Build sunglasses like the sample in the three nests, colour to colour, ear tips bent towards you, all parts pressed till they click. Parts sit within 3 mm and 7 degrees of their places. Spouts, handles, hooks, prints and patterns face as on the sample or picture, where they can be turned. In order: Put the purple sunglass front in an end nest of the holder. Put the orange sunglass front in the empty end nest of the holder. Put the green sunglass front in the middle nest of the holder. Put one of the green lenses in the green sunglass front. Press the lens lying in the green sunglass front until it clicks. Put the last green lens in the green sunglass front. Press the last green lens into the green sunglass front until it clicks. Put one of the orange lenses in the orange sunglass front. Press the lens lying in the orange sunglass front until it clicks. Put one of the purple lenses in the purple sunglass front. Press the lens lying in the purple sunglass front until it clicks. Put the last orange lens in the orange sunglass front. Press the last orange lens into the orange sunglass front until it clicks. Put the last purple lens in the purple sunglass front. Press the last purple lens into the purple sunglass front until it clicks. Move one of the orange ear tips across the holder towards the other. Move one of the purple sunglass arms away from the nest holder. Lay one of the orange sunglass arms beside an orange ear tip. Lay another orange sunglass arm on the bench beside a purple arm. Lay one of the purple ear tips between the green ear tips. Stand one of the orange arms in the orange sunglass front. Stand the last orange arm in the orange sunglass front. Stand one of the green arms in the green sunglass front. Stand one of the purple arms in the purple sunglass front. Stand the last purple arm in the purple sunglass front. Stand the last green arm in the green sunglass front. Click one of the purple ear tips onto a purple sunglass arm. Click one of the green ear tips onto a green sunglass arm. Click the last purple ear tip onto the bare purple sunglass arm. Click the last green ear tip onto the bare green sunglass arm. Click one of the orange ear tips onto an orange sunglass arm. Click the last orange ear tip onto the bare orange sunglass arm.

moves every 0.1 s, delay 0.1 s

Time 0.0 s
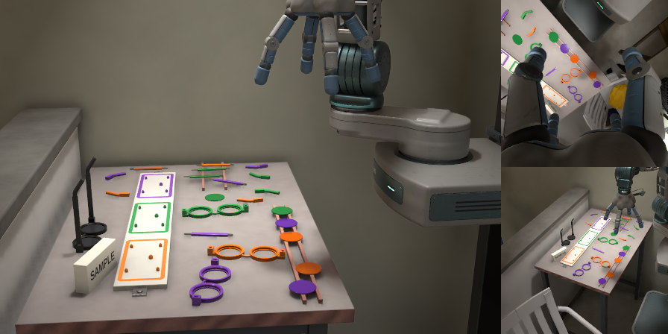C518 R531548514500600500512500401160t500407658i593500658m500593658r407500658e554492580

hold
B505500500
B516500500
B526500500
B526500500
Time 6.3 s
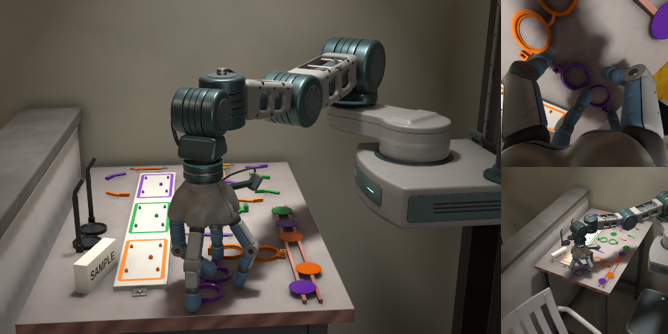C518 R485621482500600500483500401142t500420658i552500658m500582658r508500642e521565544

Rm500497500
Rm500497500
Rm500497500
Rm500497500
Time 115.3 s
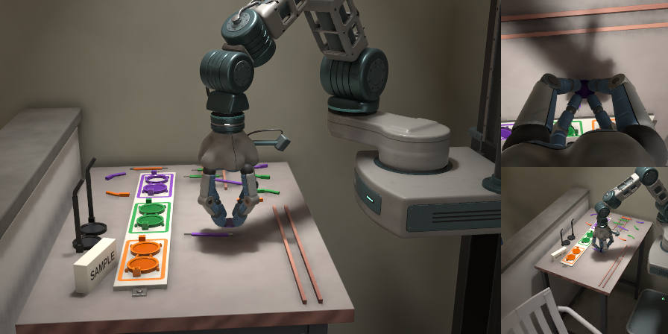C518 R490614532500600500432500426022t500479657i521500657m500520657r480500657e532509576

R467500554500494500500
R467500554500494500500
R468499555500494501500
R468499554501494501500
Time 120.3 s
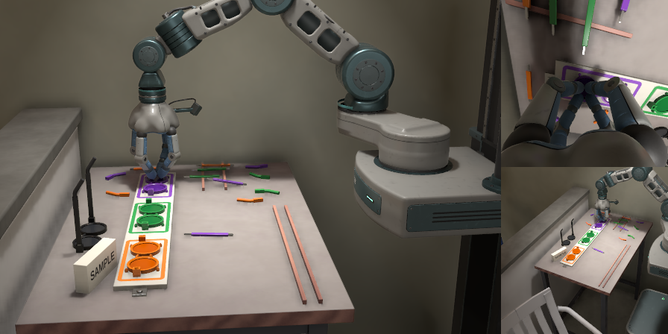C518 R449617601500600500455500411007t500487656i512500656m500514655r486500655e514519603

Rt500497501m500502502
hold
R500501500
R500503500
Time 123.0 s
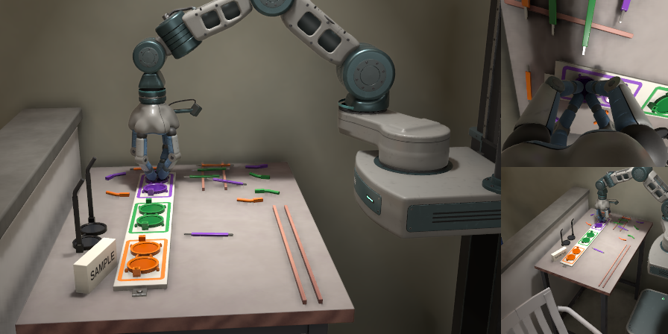C518 R449618601500600500455500411012t500484657i516500657m500515657r485500657e514520603

R501507500
R501509500
R501511500t500500501r499500501
hold
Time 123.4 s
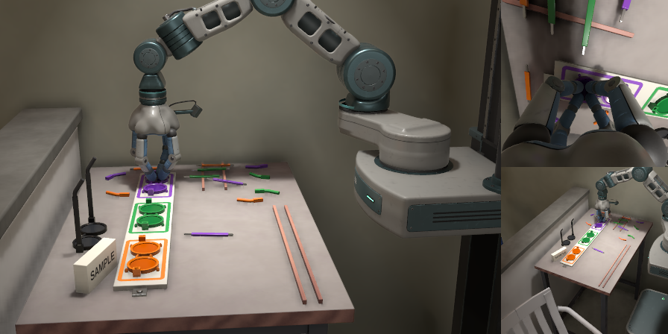C518 R449618601499600500455500411012t500484657i516500657m500515657r485500657e514520603

Rm500501501
Ri500500501
hold
hold
R500502500t500495501i505500501m500506501r494500501
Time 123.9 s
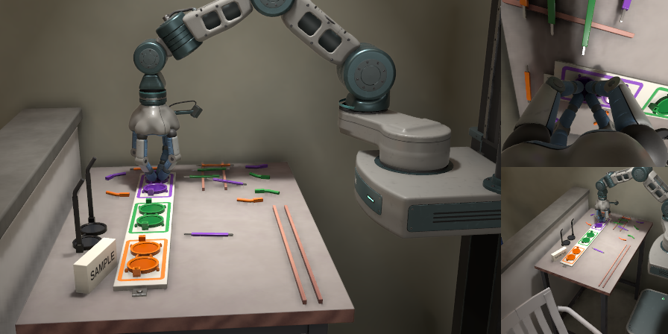C518 R449618601499600500454500411012t500484657i515500657m500515657r485500657e513520603

R498493499t500494501i506500501m500507501r493500501
R491485492500504500500t500494501i507500501m500507501
R482482483500508500500t500498500i502500500m500502500r498500500
R470488472500513500500t500501499m500499499r501500499
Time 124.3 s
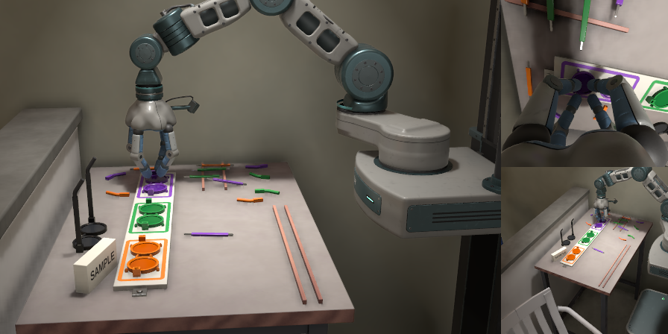C518 R446614597500600500450500414024t500479658i521500658m500522658r479500658e512520600

R463495467500515500500i498500499
R468498471500513500500
R478499479500509500500m500499500
R487499489500506500500e490511493
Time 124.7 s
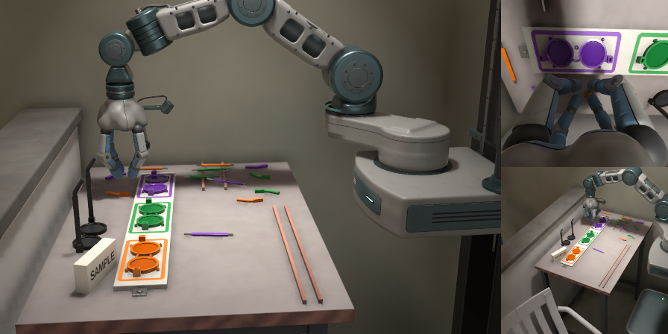C518 R433612586500600500435500424021t500480657i520500657m500520657r480500657e501525592

R493500494
hold
R499500499
hold
hold
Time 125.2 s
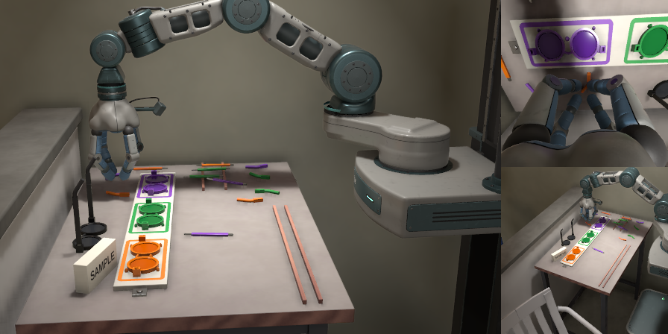C518 R431612584500600500433500426021t500480657i520500657m500520658r480500657e500527591

hold
R500509497
R500517495500501500500
R500520494
R500516496
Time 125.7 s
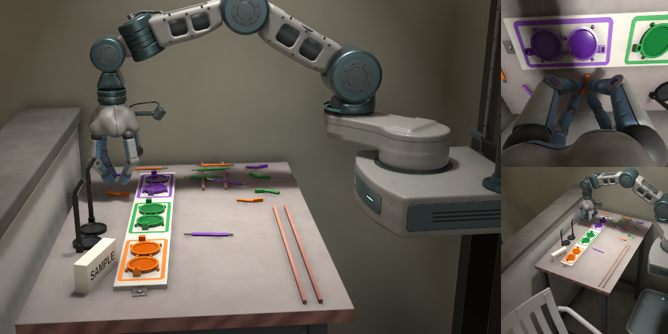C518 R431617583501600500433501426020t500480657i520500657m500520658r480500657e499529591

R500513498
R500511499
R500507499
hold
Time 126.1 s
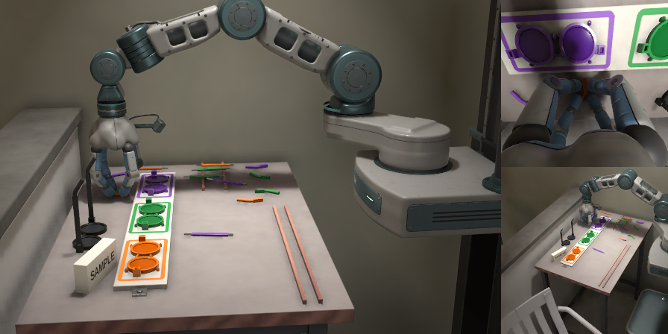C518 R431622582500600500433500426020t500480657i520500657m500520657r480500657e498531590

hold
Rt500505500i495500500m500495500r504500500
hold
Rt500505500r504500500
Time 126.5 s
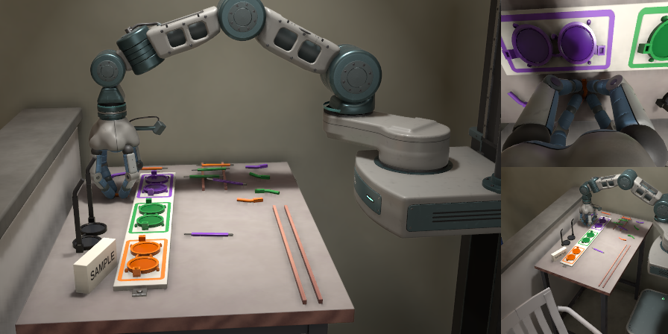C518 R431622582500600500433500426014t500483658i517500657m500516657r482500657e498531590

Rt500499500i501500500m500495500r504500500
Rt500499500i501500500m500495500r505500500
Rm500499500
Rm500501500r505500500
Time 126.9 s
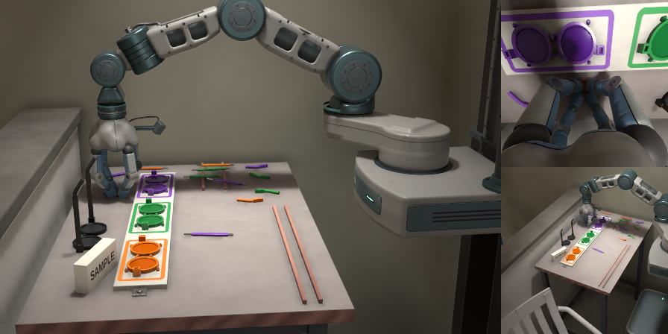C518 R431621582500600500433500426012t500483658i517500658m500514658r485500658e498531590

Rr506500500
Rr506500500
Rr507500499
Rt500503499i496500498m500495498r505500497
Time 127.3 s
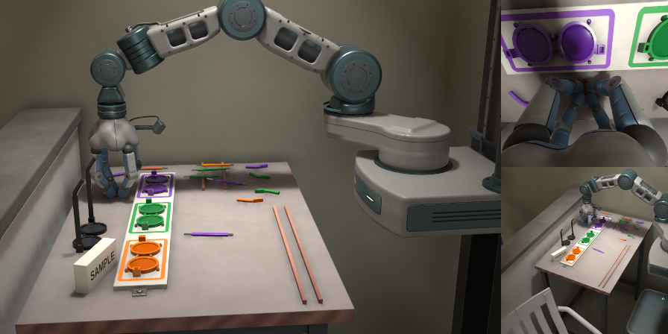C518 R431621582500600500433500426013t500483658i518500658m500515658r489500659e498531590

Ri495500498r505500497
Rt500503499i495500498m500494498r505500497
Rm500495498
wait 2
R501495500
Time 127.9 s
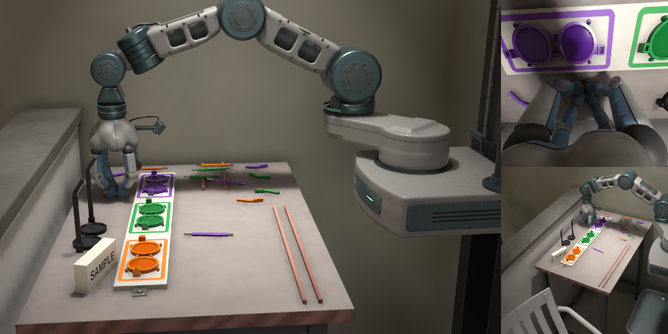C518 R431622582500600500433500426010t500485657i516500657m500514658r490500658e498531590

R502489500
R505483498i497500499
R512480496m500496498
R525479491t500502499
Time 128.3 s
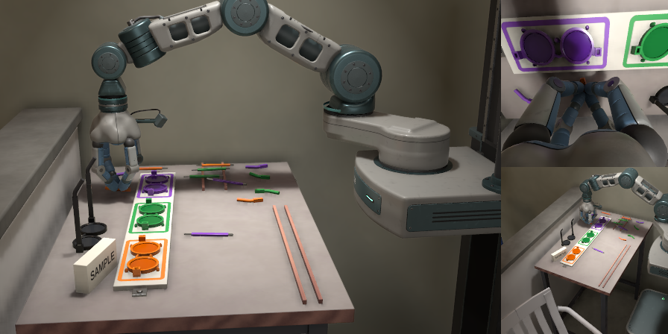C518 R433616581500600500433500426008t500485657i513500656m500512657r491500658e501527590

R538481486500499500500
R548486482
R553492480500498500500
R555497480e541479501
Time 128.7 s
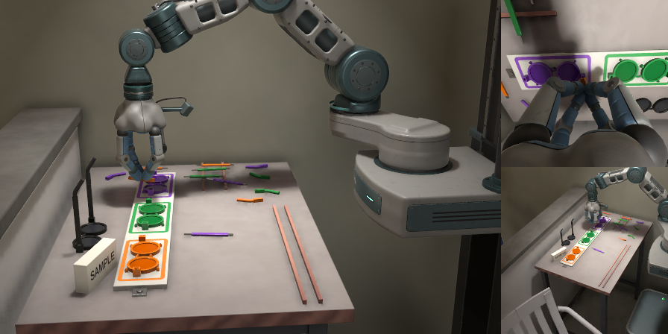C518 R451610574499600500434500425007t500486657i513500656m500512657r491500658e516515590

R555500479
R554506480499499499500
R549511481
R536515487500499499500
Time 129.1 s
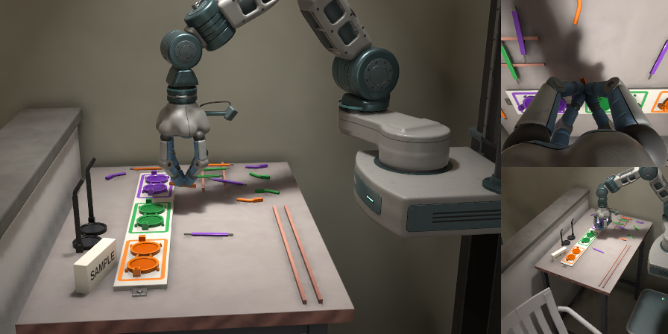C518 R474612566499600500435499424007t500486657i513500656m500512657r491500657e530508590

R523515492500499499500
R512511495
R506506498
hold
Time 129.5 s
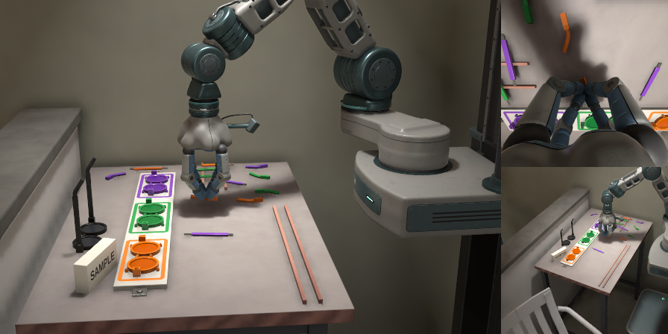C518 R480616564500600500436500423007t500486657i513500656m500512657r491500657e532508589

R500501500
hold
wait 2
R500505500500502500500
R499509499500504500500
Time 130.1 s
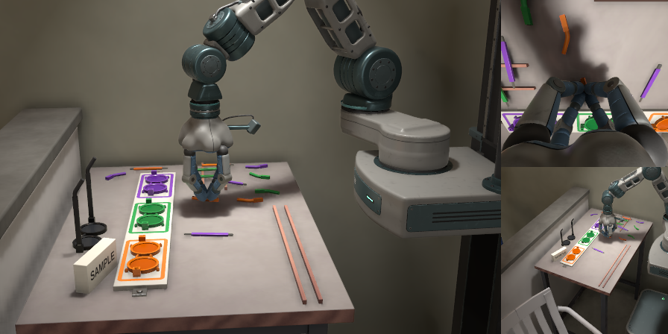C518 R480617564500600500435500424007t500486657i513500656m500512657r491500657e532508589

R499511499500505500500
R499510500500505500500
R500506500
hold
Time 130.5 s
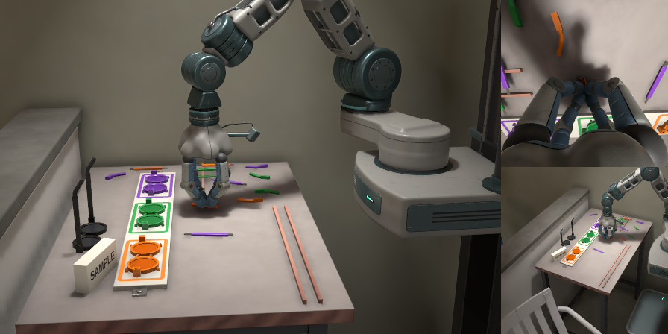C518 R480621563500600500430500428007t500486656i513500656m500512657r491500657e530510587

R500501500
Rt500501500
hold
Rt500501500m500498499r502500498
Rt500498500i502500501m500501500r497500499
Rt500496501i505500502m500505501r492500500
Rt500495501i506500502m500506501r491500501
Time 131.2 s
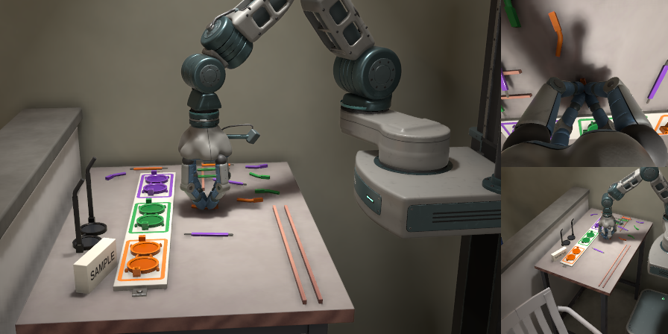C518 R480621563500600500430500428008t500486657i513500656m500513657r490500657e530510587

Rt500495501i506500501m500507500
R500500500m500504500r496500500
Ri501500500
Rt500501500
